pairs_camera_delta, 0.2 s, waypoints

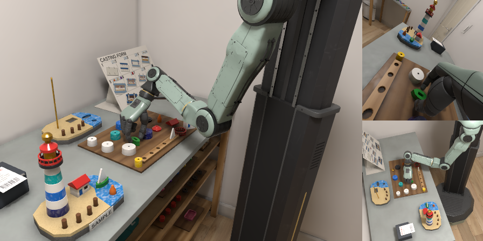R -187 70 1215, -6 90 43, -72 26 -64, 17, tips 20 30 148, 20 81 150, 8 52 89, -13 48 79. Base. Camera 634, 6 -90 -43

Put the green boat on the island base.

position x=+0 y=+0 z=+0 rotation rx=+0.1 ry=+0.0 rz=+0.0 grip=-6 thumb thumb_x=+0 thumb_y=+4 thumb_z=+0 index index_x=+0 index_y=-5 index_z=+0 middle middle_x=+0 middle_y=+0 middle_z=+0 ring ring_x=+0 ring_y=+0 ring_z=+0 | base forward=+0 left=+0 turn_left=+0.0
